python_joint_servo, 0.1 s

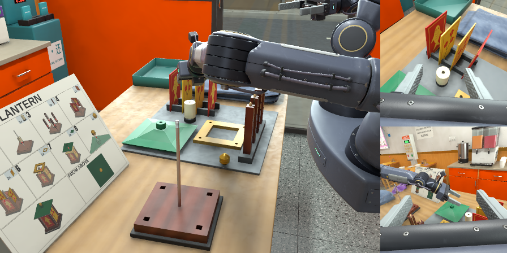R joints 19 -25 -69 131 50 89 44, 209 -365 399, 91 42 -7, 42 -91 -3, 110. L joints -6 83 53 77 94 -21 11, 518 -288 188, 24 -78 -57, -96 -30 0, 70. Torso joints 589. Base. Camera 396 840 582, 10 -89 -45, -99 -11 -1
right.servo_j([0.340, -0.438, -1.202, 2.281, 0.876, 1.548, 0.769])
right.gripper.move(0.110)
left.servo_j([-0.107, 1.444, 0.922, 1.336, 1.635, -0.369, 0.193])
left.gripper.move(0.070)
torso.move(0.589)
base.move(0.000, 0.000, 0.000)

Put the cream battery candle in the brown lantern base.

right.servo_j([0.339, -0.438, -1.202, 2.281, 0.876, 1.548, 0.769])
left.servo_j([-0.104, 1.515, 0.848, 1.312, 1.544, -0.282, 0.249])
left.gripper.move(0.064)
